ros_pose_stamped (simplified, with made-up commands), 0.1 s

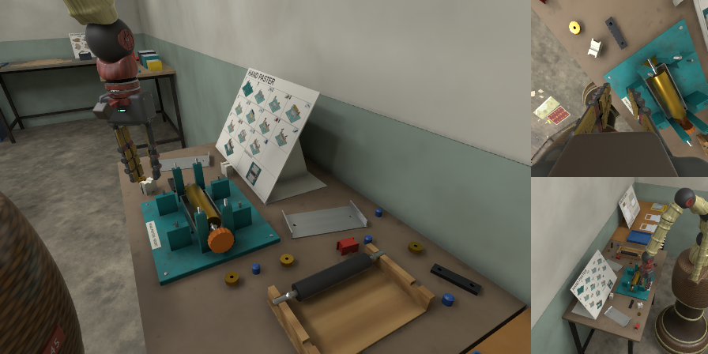R 239 380 117, 1 0 -100, 99 -16 1, 36. Base. Camera 484 -253 433, 5 87 -49, 100 -7 -3
pose: {position: {x: 0.2385, y: 0.3800, z: 0.1173}, orientation: {x: 0.763, y: 0.646, z: 0.003, w: 0.004}}
gripper: {position: 0.0357}
base: {forward: 0.0000, left: 0.0000, turn_left: 0.000}

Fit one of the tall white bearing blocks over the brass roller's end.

pose: {position: {x: 0.2151, y: 0.4077, z: 0.1125}, orientation: {x: 0.813, y: 0.582, z: 0.002, w: -0.001}}
base: {forward: 0.0002, left: 0.0000, turn_left: 0.000}
